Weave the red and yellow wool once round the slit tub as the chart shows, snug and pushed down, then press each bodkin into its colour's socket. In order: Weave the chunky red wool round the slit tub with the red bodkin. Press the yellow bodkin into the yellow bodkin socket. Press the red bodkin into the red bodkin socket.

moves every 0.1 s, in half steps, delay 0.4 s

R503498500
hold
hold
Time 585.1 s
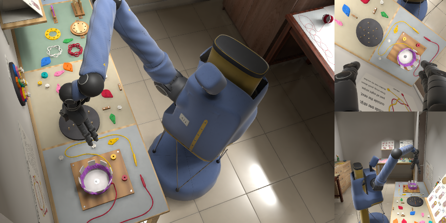C560 R444825407500600499577499436152t500408677i515590678m485590678e469745516

R504496501
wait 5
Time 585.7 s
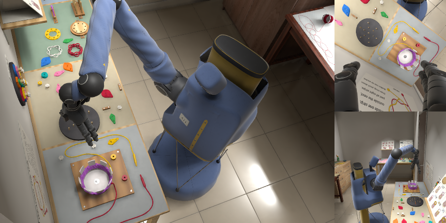C560 R444825407501600499577499436152t500408677i515590678m485590678e469745516

hold
R503494500
R503486500e496492499
R504474501e494478501
R504462501e493466503
R503454502e497460500
R502446501e501456498
R503444500e502456497
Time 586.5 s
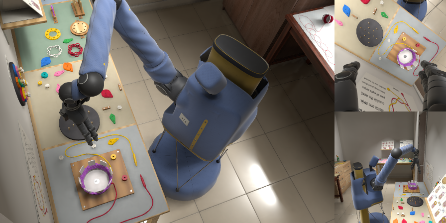C560 R444822407501600499577499436152t500408677i515590678m485590678e469742516

R504450498e500458497
R503456500e496462499
R502460501e493464500
R504458501e494464501
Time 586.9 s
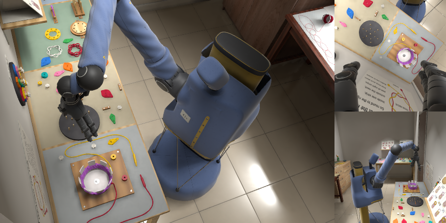C560 R444811407500600499577499436152t500408677i515590678m485590678e470732515

R504456501e497462500
R504456501e496462499
R504458501e494462501
R503458500e494462501
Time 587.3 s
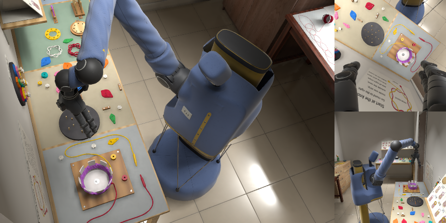C560 R444802407501600499577499436152t500408677i515590678m485590678e470723515

R503454500e496462499
R503456500e496464499
R504458501e494464501
R504460501e494464501
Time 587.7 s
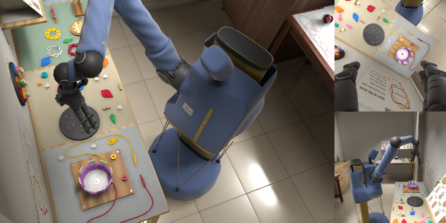C560 R444793407500600499577499436152t500408677i515590678m485590678e470714515

R504460501e494464501
R503462500e493464500
R503468500e488468503
R504480501e489482502
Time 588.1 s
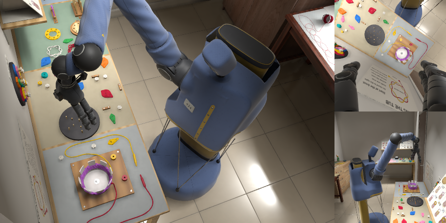C560 R444784407501600499577499436152t500408677i515590678m485590678e470706515

hold
hold
hold
hold
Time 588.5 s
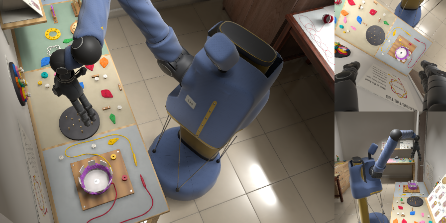C560 R444778407501600499577499436152t500408677i515590678m485590678e469699516

hold
B499501499
B493505494
B484511486
B475517479
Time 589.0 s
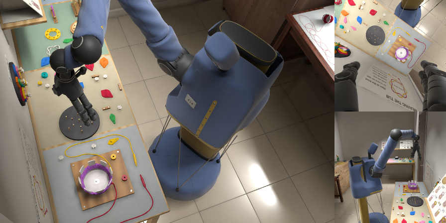C560 R444778407501600499577499436152t500408677i515590678m485590678e469699516

B467523472
B459529465
B454534460
B450537457
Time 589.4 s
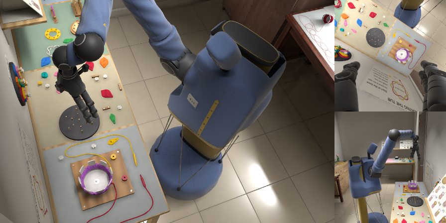C560 R449779415501600500574499433152t500408677i515590678m485590678e479699523

B447538454
B447539453
B448538455
B450536457
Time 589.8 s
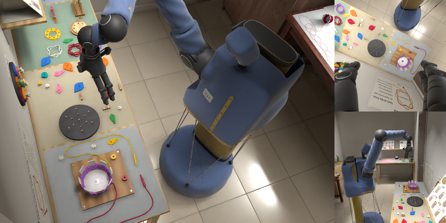C560 R467778439501600499566499425152t500408677i515590678m485590678e508699543

B455532461
B461528466
B468523472
B476517480
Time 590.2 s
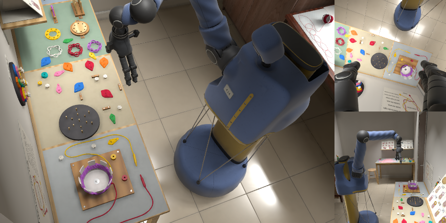C560 R491778464500600499555499417152t500408677i515590678m485590678e545699561

B486510488
hold
hold
hold
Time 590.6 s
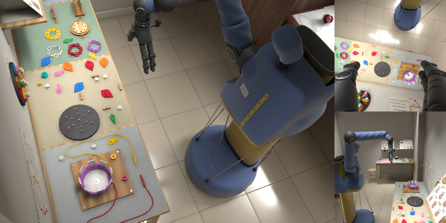C560 R507778478500600499548499412152t500408677i515590678m485590678e569699570

hold
hold
hold
hold
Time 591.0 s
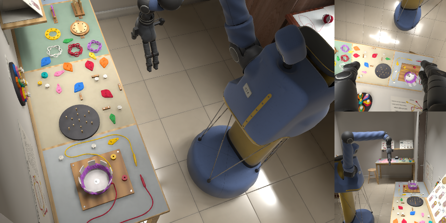C560 R507779479501600499547499412152t500408677i515590678m485590678e572699571

hold
R508516510496496501500t500506500i500494500m500494500e505510530
R517534525491490504500t500512500i500488500m500488500e520516563
R526556546486486505500t500511500i500489500m500489500e528528594
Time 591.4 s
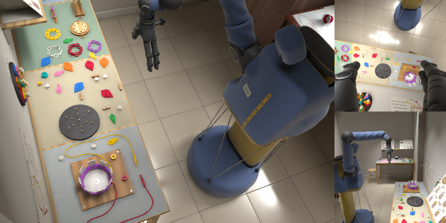C560 R509778479500600499547499412152t500408677i515590678m485590678e572699571

R530572555484482504500t500510499i500490499m500490499e515556621
R529580559482480506500t500507499i500489499m500489499
R527582558480480505500t500506500i500489500m500489500e504592633
R529582557480480505500t500506500i500488500m500488500e521586623
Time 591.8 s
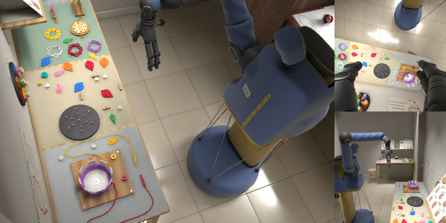C560 R511786484499600494553496415138t500419677i515579679m485579679e576702582

R532580555482480506500t500507500i500487500m500487500
R530576553484480506500t500508500i500488500m500488500
R527574550484480504500t500508500i500488500m500488500
R523568547484482504500t500508500i500488500m500488500
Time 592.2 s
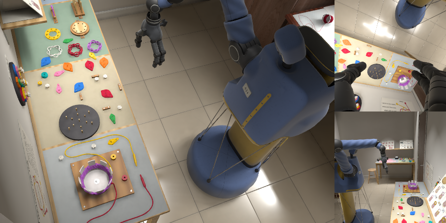C560 R516804497497598480565487425118t500427677i515567678m485567678e578719609

R521560540489486503500t500509500i500488496m500488496
R520552536491488504500t500509500i500488491m500488491
R519544530491488504500t500510500i500487484m500487484
R515530522495492503500t500510500i500488486m500488486
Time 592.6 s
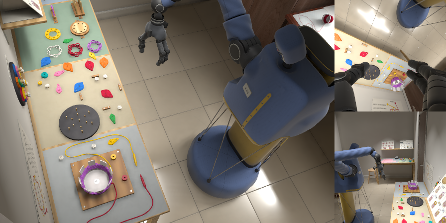C560 R521821508497594467576481438093t500436677i515552678m485552678e579746633

R507516512500496502500t500511494i500490491m500490491
R507510506500498500500t500512489i500490497m500490497
R507508506500498500500t500512485i500494499m500494499
R506510508498498500500t500513487i500494500m500494500
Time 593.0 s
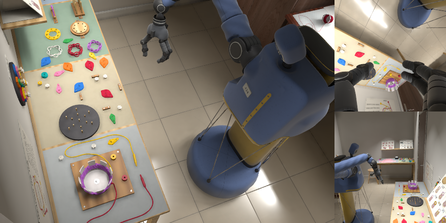C560 R524831515497591460581479446065t500448677i515535664m485535664e578770644

R506508508498496501500t500510492i500495500m500495500e487566511
R505510505t500507497
R504510507500498502500t500505499
R506508510498498500500t500505500e486572507
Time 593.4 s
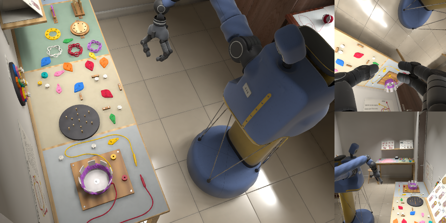C560 R525834516498591458582478448040t500464662i515526660m485526660e577778646

R507508506498496500500t500503500e482576506
R506508501500496502500t500504499i500498499m500498499e482562500
R506510500500496502500t500503500i500500499m500500499e500530502
R508508502e524494512
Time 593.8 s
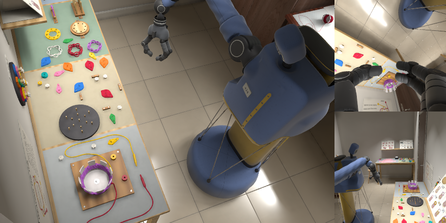C560 R526837519498590456584477450028t500472659i515522660m485522660e575792648

R507506504498498500500i500501500m500501500e539478518
R508518508498494501500e562458526
R512538511493488502500e591434531
R517552515491484504500e605426532
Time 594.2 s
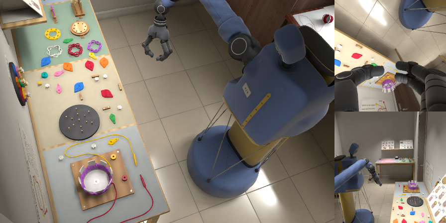C560 R526839520499589455585478453023t500476658i515522660m485522660e573800649

R517556504490482506500e577454523
R515560481494480507500e517496506
R506554458498480508500e461540490
R501538445502482507500e427558478
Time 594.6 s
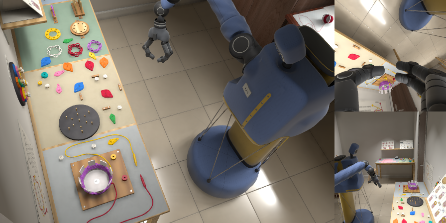C560 R528847522501588452589477461024t500476659i515522660m485522660e587790654

R500522440505486505500e409576469
R502516441505488503500
R502510451505492503500
R501504461505494503500
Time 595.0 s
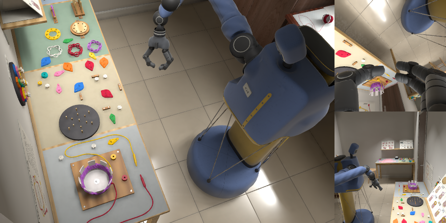C560 R530859515504587450595481475024t500476659i515522660m485522660e579798652

R500502465503494503500
R500504467504496501500e450532467
R500502467504496501500e455524466
R500502465504494501500e457512467
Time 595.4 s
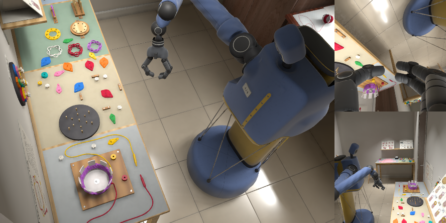C560 R530862505506588453597484481024t500476659i515522660m485522660e561814642

R502504466504494501500e462500470
R500502467503496503500e466492473
R500502467503496503500e467490473
R500502465503494503500e469484474
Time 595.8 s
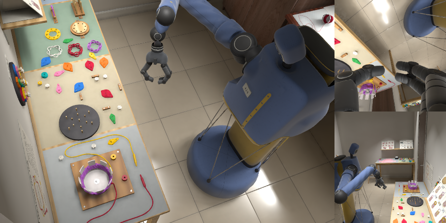C560 R529863497507589456598484484024t500476659i515522660m485522660e549821633

R500504465503494503500e471484474
R500504465503496503500e470490472
R499504461503496503500e467490467
R500506442505492503500
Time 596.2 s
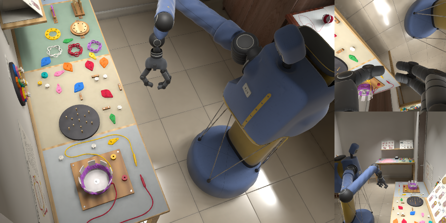C560 R529864490507591459598487488024t500476659i515522660m485522660e540819625

R497510421509488504500e430472417
R495514404511486505500e424452401
R494514391511484507500e425434387
R495514386513482507500e428422375
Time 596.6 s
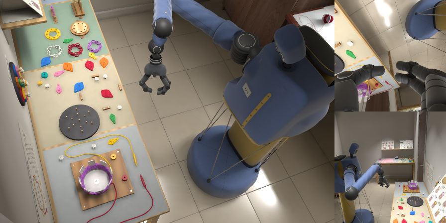C560 R528866481507592462599489492024t500476659i515522660m485522660e530817615

R496514390511484507500e444416377
R498514392511484507500e455412375
R496514392511484507500e463412367
R496514392511484507500e472420363
